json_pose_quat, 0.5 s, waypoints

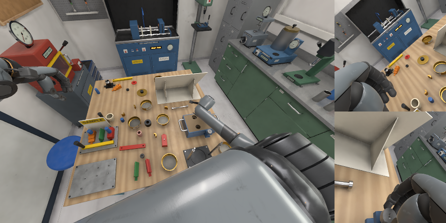R 507 -458 961, 1 2 -100, 70 -72 0, 21, tips 17 28 123, 25 65 124, 6 66 124, -13 42 57. L 547 218 1345, 1 0 -100, -97 26 -1, 26, tips 16 -25 124, 25 -68 124, 6 -68 125, -13 -40 67. Base. Head -22 54. Camera 118 -25 1647, 54 -22 -81, -38 -92 0
{"right": {"position": [0.507, -0.458, 0.961], "rotation": [0.007, -0.926, -0.377, -0.010], "gripper": 0.021, "thumb": [0.017, 0.028, 0.123], "index": [0.025, 0.065, 0.124], "middle": [0.006, 0.066, 0.124], "ring": [-0.013, 0.042, 0.057]}, "left": {"position": [0.547, 0.218, 1.345], "rotation": [0.002, -0.610, 0.792, -0.003], "gripper": 0.026, "thumb": [0.016, -0.025, 0.124], "index": [0.025, -0.068, 0.124], "middle": [0.006, -0.068, 0.125], "ring": [-0.013, -0.040, 0.067]}, "base": [0.000, 0.000, 0.000], "head": [-0.390, 0.944]}

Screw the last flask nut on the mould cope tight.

{"right": {"position": [0.505, -0.464, 0.959], "rotation": [0.010, -0.991, 0.135, -0.004], "gripper": 0.023, "thumb": [0.017, 0.026, 0.123], "middle": [0.006, 0.067, 0.124], "ring": [-0.013, 0.042, 0.056]}, "left": {"position": [0.546, 0.215, 1.346], "rotation": [0.003, -0.610, 0.792, -0.003], "thumb": [0.017, -0.025, 0.124]}, "base": [0.000, 0.000, -0.001]}
